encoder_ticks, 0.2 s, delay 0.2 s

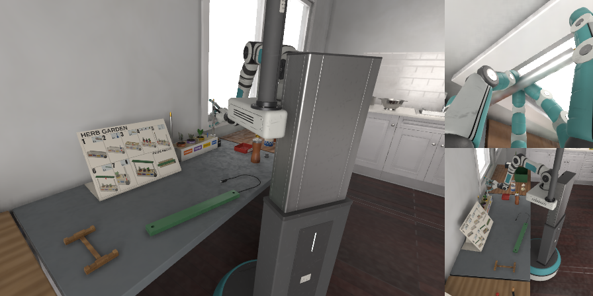R joints 3 73 86 -21 -69 97, 832 37 239, 96 27 -3, 27 -96 1, 12, tips 0 -13 146, 89 -29 145, 9 12 145, -9 12 146, -89 -29 145. Torso joints 877. Base. Camera -609 538 547, 87 -35 -35, -36 -93 4
2088,2876,3031,1812,1265,3149,12,0,-13,146,89,-29,145,9,12,145,-9,12,146,-89,-29,145,877,0,0,2048

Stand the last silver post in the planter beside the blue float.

2088,2894,3016,1812,1262,3148,21,-1,18,121,89,-29,145,16,-10,135,-11,-15,131,-89,-29,145,877,0,0,2048
